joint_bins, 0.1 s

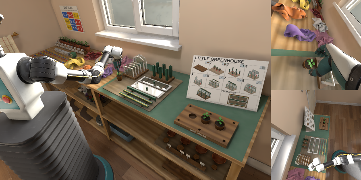R joints 49 11 57 28 -74 -34, 664 -279 878, 0 0 -100, 88 47 0, 66, tips 15 6 124, 21 87 125, 4 87 125, -12 88 122, -28 90 109. Torso joints 354. Base. Camera -555 -753 1555, 79 22 -58, 18 -98 -13

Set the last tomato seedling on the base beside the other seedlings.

128 128 128 128 128 128 176 128 128 128 128 128 128 128 128 128 128 128 128 128 128 128 128 128 128 128
